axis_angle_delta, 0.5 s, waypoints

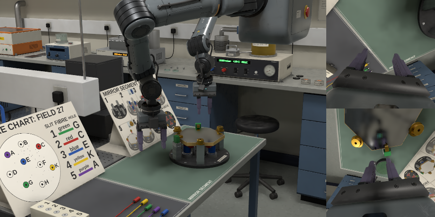R 318 -91 167, 5 -10 -99, 87 49 0, 33. L 322 316 142, 0 0 -100, -71 -70 0, 72. Base. Camera -481 1535 695, 51 -82 -27, -85 -52 -2

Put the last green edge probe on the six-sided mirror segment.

right position: -8.5 -5.9 4.8; rotation: -0.60 0.78 0.17 0.2; gripper: 7.4
left position: 0.0 0.0 0.0; gripper: 9.4
base: 0.0 0.0 0.0
